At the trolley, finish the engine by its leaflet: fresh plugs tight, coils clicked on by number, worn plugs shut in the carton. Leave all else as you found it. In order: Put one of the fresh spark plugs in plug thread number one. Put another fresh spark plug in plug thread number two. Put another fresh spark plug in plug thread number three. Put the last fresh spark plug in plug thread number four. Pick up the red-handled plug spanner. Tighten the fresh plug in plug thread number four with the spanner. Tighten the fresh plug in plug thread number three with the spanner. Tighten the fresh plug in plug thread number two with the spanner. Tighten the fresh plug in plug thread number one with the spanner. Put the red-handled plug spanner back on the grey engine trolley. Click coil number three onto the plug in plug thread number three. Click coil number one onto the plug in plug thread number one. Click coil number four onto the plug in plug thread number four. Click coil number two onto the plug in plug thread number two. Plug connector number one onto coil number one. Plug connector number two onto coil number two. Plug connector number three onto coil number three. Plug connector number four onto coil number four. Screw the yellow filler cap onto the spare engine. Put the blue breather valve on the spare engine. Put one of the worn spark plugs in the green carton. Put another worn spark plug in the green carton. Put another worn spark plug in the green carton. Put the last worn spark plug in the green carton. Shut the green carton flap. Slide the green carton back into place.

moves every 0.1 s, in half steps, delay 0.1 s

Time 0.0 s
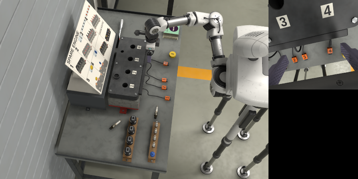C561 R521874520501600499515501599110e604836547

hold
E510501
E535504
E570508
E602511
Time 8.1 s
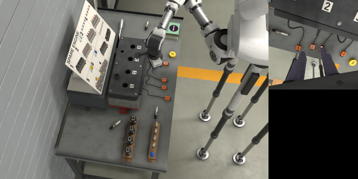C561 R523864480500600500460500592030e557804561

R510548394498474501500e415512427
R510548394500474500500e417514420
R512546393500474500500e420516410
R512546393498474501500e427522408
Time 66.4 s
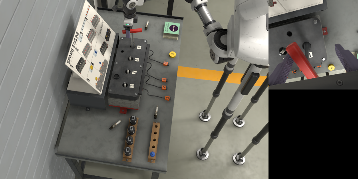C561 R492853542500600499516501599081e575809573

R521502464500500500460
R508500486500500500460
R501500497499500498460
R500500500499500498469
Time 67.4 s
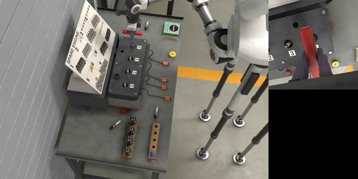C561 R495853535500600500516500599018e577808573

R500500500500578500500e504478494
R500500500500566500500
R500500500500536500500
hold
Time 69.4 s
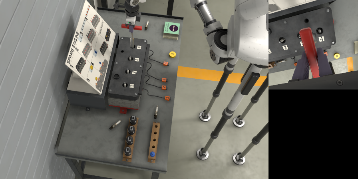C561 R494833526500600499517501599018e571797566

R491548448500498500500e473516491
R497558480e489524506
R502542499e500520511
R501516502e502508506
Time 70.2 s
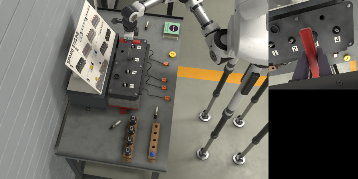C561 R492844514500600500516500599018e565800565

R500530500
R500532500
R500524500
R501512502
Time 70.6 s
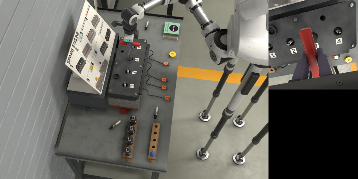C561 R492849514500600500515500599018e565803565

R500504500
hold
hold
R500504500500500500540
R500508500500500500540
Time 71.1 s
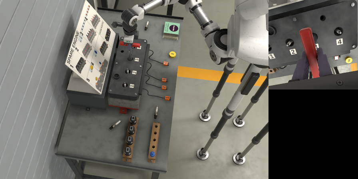C561 R492850514500600500516500599018e565804566

R500506500500500500540
R500500500500500500540
R500500500500500500540
R497500503500500500540
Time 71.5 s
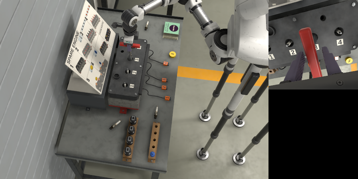C561 R492851514500600500516500599045e565804566

R480500520500500500540e497498497
R462500542500500500540e494500496
R462500563500500500540
R475502577500500500532
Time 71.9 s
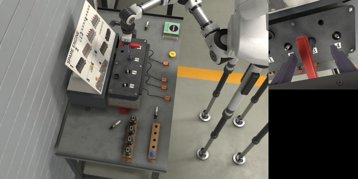C561 R488851518500600500516500599078e564804565

R502500587
R529500583e554504531
R561500556e573500537
R581500523e579498535
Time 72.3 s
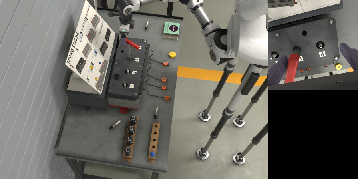C561 R487852534501600499516501599110e569807570

R579500477e560494523
R561502441e528488507
R521500418e483486489
R480500418e448488475
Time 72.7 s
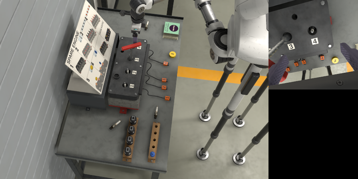C561 R502851532500600499516501599109e581805574

R441500439e425494466
R419502472e427502465
R420500521e448508475
R438502557e478512491
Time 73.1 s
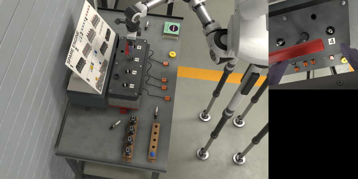C561 R493852520501600500516500599109e569804568

R477500581e515508512
R518500583
R559500561
R581500528
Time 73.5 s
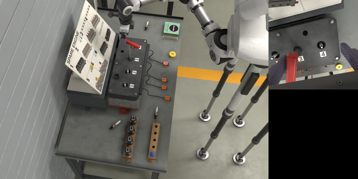C561 R487852534501600499516501599110e569806569

R580500481e562490522
R562500443
R523500419
R482502417
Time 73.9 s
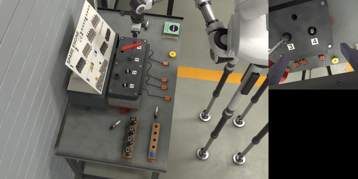C561 R502852532500600500516500599110e581805574

R443502438e427492465
R421502472e428494463
R420500519
R435500556
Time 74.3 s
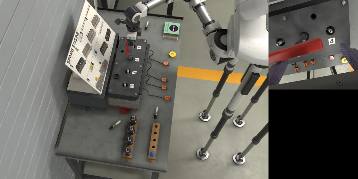C561 R493852520501600500516500599109e569803568

R475502582
R516502584e544506526
R557500562e571498536
R581500528e579496535
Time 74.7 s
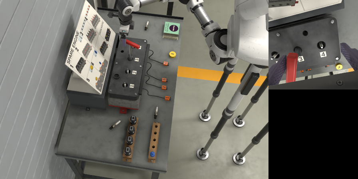C561 R487852533501600499516501599110e569806569

R581500483e564492523
R563500447
R524500421
R486500416
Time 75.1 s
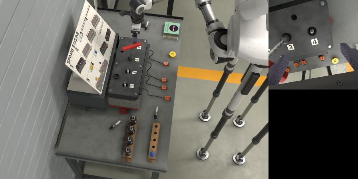C561 R502852532500600500516500599109e582804574

R444502435
R420502470e427498463
R419500517e447502473
R435500554e474508488
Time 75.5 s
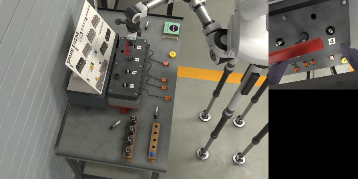C561 R494852520501600500516500599109e569804568

R474500580e511510511
R514500584e542508527
R556500565501500502500e569502536
R580500530e579500535
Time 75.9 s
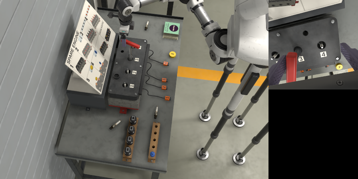C561 R488852535501600499516501599110e573805571

R582500485e564494523
R565500446e533490509
R526500420e488486492
R486500416e451488478
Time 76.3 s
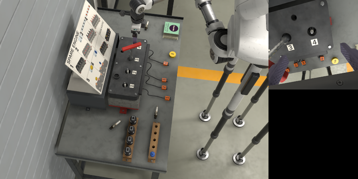C561 R502852532500600500516500599109e582804574

R447502437e428494467
R422502469e425502464
R420502515e445506473
R433500550
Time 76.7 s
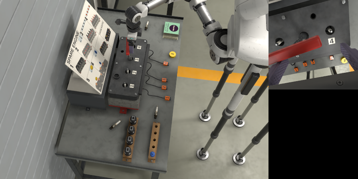C561 R494852520500600500516500599109e570803568

R472500579
R512500585
R552500566e569504536
R576500533e578494533
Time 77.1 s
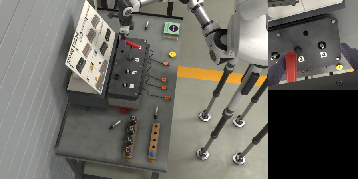C561 R487853533501600499516501599110e569805569

R581500487e566488522
R568500449
R530500420
R490502416
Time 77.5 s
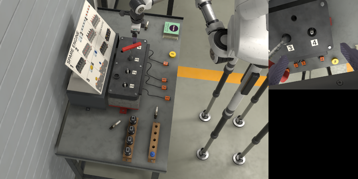C561 R502853533499600500516500599109e582804574

R446502435e428492467
R423502465e424496462
R423502499e442502470
R439500525
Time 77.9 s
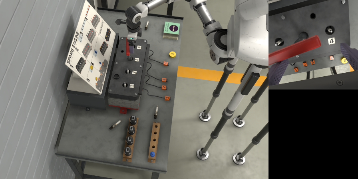C561 R494853520500600500516500599109e570802568

R461500538
R478500534
R491500521
hold
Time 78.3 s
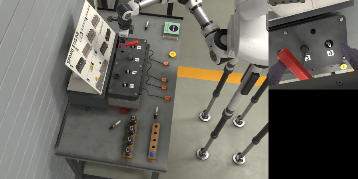C561 R485853526500600499515501599110e565804566

R499500503
hold
hold
hold
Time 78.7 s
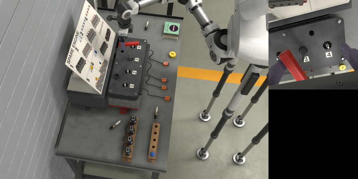C561 R485853526500600500515500599110e565804566

R514500475500500500460
R530500448500500500460
R538500435500500500460e503486497
R534500443e502484495
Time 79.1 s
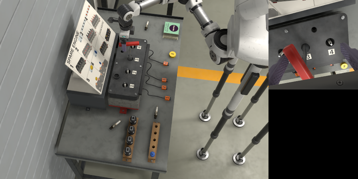C561 R487853522500600500515500599110e565804566

R521500464
R508500486500500500460
R501500497500500500460
R500500500500500500460
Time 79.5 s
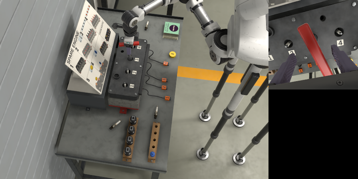C561 R492853514500600500516500599059e566802566

R500500500497500499460
R500500500500500500462
R500500500500500500500
hold
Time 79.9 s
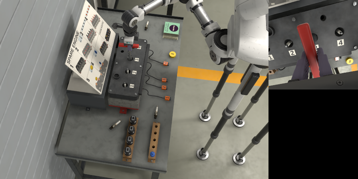C561 R492853514500600499516501599018e566802566

hold
R500500500500546500500
R500500500500584500500e500500500
R498500501500572500500
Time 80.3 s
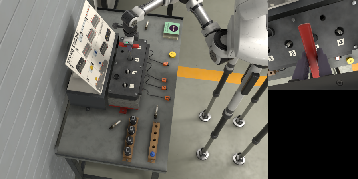C561 R492853514500600500524500597018e566802566

R496500501500536500500e496508501
hold
hold
R496500500500488500500
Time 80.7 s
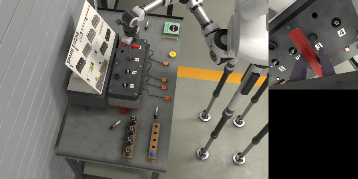C561 R492853514500600500550500587024e566803566

R496500500500464500500
R498500501500450500500
R498500501500452500500e497512503
R500500500500470500500
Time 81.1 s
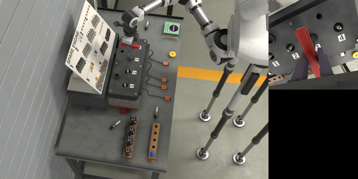C561 R492853514500600500528500596019e565806566

hold
R500500500
R500500500500500500500
hold
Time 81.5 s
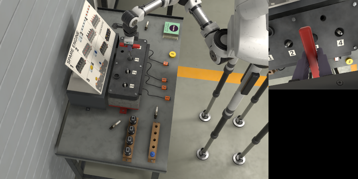C561 R492853514500600500515500599018e564806567

hold
R500468500
R500434500
R500404496e499454481
R499398485e494446472
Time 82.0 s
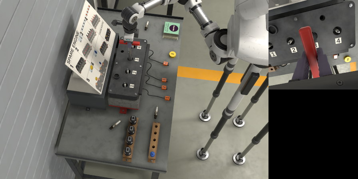C561 R492845514500600500515500599018e564804566

R491428448e475456460
R485470409e452476452
R483508397e446490452
R484526412e454500462
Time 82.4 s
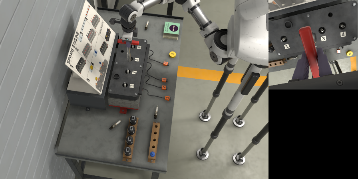C561 R490833501500600500515500599018e559796558

R492548450e473516484
R497560482e489526504
R500542500498502501500
hold
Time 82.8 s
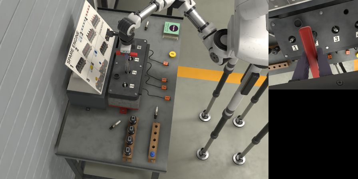C561 R489843492500600500515500599018e553798554

R500500500
hold
hold
hold
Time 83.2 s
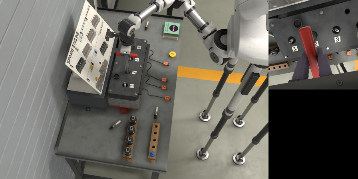C561 R489844492500600499516500599018e553799554

R501514502
R501530502
R500534500
R502524499
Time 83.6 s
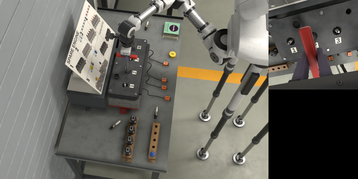C561 R489848492500600500516500599018e552801555

R502512499
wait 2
R500498500
R500500500500500500540
R500504500500500500540
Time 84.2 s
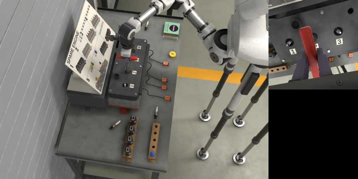C561 R489850492500600500516500599018e552803556

R500506500500500500540
R500504500500500500540
R500502500500500500540
R500500500500500500540
